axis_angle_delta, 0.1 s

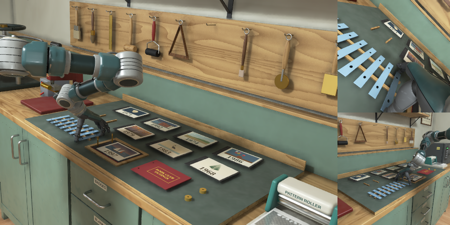R 417 -333 31, 2 -2 -100, 71 -70 2, 96, tips 14 -17 121, 23 124 115, 4 111 127, -15 127 113, -28 76 109. Base. Camera -1007 -529 612, 95 -9 -31, -7 -100 6

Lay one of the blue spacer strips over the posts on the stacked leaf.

position: 0.0 0.1 -0.3; rotation: 0.56 0.83 0.03 0.3; thumb: 0.2 0.2 0.1; index: 0.1 0.2 -0.1; middle: 0.0 -0.2 0.1; ring: 0.0 0.0 0.0; little: 0.0 0.0 0.0
base: 0.0 0.0 0.0
